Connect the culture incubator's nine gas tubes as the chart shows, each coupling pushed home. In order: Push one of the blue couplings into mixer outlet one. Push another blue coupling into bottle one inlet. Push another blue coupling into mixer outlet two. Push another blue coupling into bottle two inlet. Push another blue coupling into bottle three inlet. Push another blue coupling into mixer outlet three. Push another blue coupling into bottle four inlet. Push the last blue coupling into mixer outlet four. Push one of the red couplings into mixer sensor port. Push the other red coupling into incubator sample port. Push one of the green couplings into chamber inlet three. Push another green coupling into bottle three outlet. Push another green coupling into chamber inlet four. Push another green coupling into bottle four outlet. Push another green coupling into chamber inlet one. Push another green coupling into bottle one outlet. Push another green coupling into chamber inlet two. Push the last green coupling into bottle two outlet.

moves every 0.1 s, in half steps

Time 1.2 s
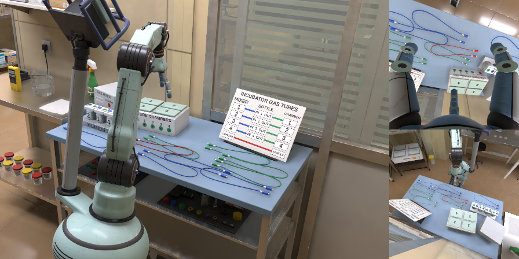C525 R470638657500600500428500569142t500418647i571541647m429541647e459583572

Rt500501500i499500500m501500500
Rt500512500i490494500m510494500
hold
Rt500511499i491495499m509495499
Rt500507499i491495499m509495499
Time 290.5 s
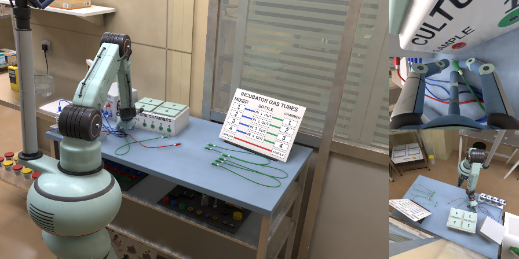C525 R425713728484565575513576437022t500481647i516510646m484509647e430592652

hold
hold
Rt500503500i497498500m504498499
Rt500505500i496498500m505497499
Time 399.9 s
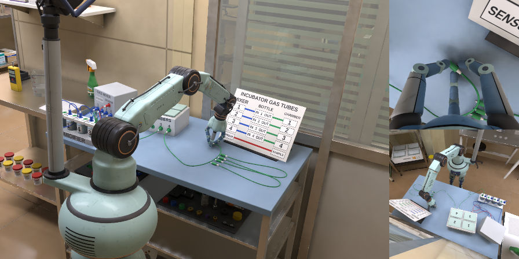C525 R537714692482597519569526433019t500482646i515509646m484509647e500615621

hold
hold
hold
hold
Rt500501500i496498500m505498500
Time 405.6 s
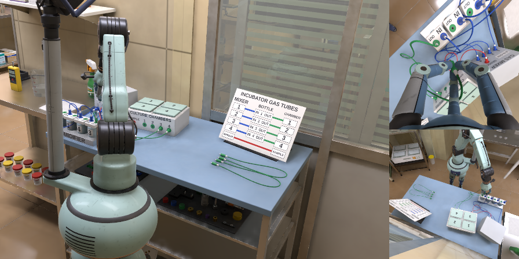C525 R400663697480594526511476596007t500487645i509505645m490505646e435568605

R426514495517460491500
R431522493517462489500
R441530492517464489500
R455538495518464487500
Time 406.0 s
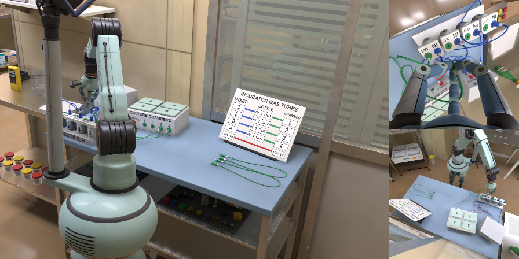C525 R386669696479592532482464592007t500487645i509505645m490505646e429569605

R469540497520466489500
R480534500520472489500
R487526501518478490500
R493522501514482491500
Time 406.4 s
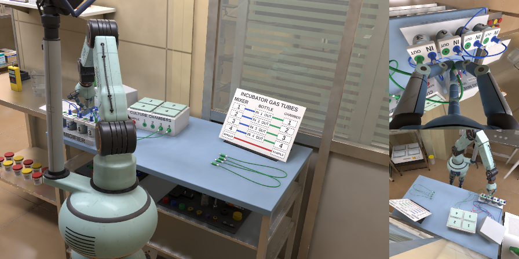C525 R382676696480589541461455580007t500487645i509505645m490505646e426571606

R499516501510488496500
R499510501508492497500
R499506501506494497500
hold
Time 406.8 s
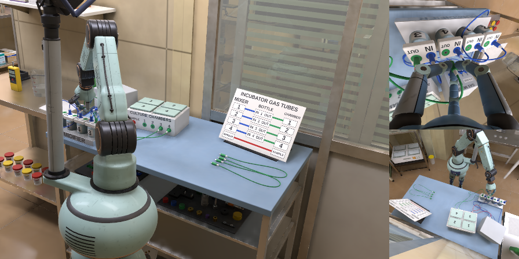C525 R382678696480587544455452575007t500487645i509505645m490505646e425571606

hold
hold
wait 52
R500502500
R501506501499500499500
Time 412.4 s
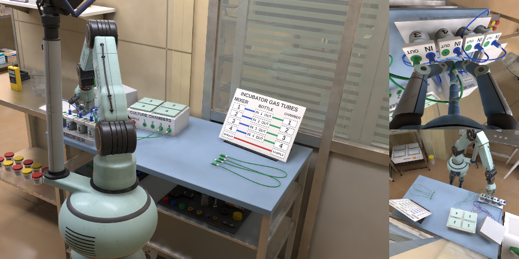C525 R382678696480588544455452575007t500487645i510505645m490505646e425571607

R501510501496500499500
R501510501496500499500
R501510501496500499500
R500510503
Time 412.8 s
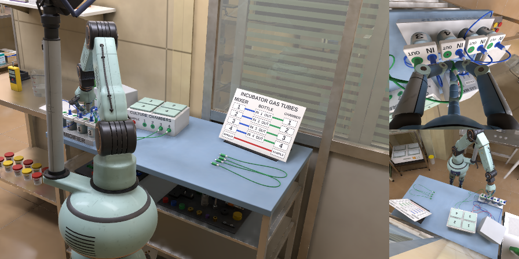C525 R382680697481589541454455577007t500487645i510505645m490505646e425573608

R500512503496500499500
R500512503
R500512503497500497500
R500510500496502499500
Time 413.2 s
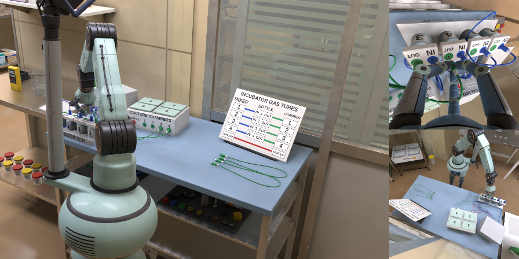C525 R382683697482590539454457578007t500487645i510505645m490505646e424575610

R500510500
R501510501499500499500
R500510500
R500508500
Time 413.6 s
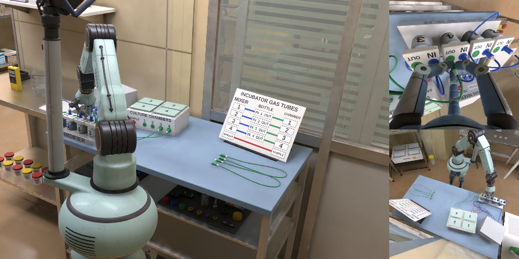C525 R382685697483591538454459579007t500487645i510505645m490505646e423576611

R500508500
R500508500
R499508501
R499510501
